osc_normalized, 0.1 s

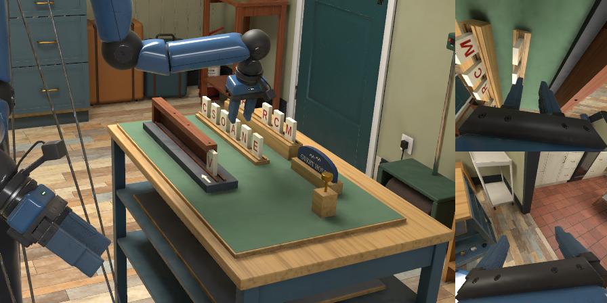R 402 -439 223, 80 12 -58, 34 -90 28, 94. L 367 455 135, -21 28 -94, -74 -67 -4, 34. Base. Camera 793 -1176 720, -25 89 -38, 96 29 4

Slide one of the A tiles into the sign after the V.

[0.000, 0.000, 0.000, 0.000, 0.000, 0.000, -1.00, -0.036, 0.131, -0.032, -0.013, 0.001, 0.001, 0.28, 0.000, 0.000, 0.000]
